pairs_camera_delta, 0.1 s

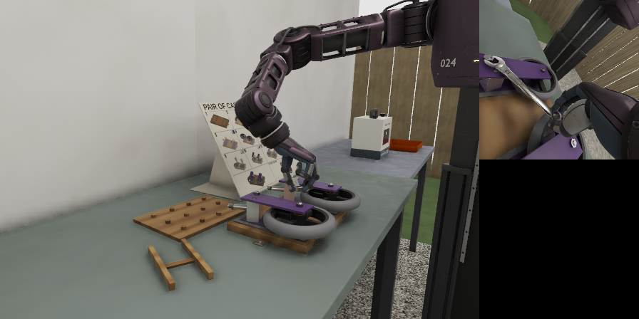R 130 60 730, 2 98 21, 100 -3 3, 13, tips 13 26 104, 20 51 104, 6 51 105, -9 36 47, -18 35 42. Base. Camera 307, 1 -98 -21

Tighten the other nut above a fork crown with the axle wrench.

position x=+0 y=+0 z=+1 rotation rx=+0.1 ry=+0.0 rz=+0.0 grip=-12 thumb thumb_x=+2 thumb_y=+17 thumb_z=-6 index index_x=-1 index_y=-7 index_z=-3 middle middle_x=-1 middle_y=-9 middle_z=-4 ring ring_x=+0 ring_y=+0 ring_z=+0 little little_x=+0 little_y=+0 little_z=+0 | base forward=+0 left=+0 turn_left=+0.0
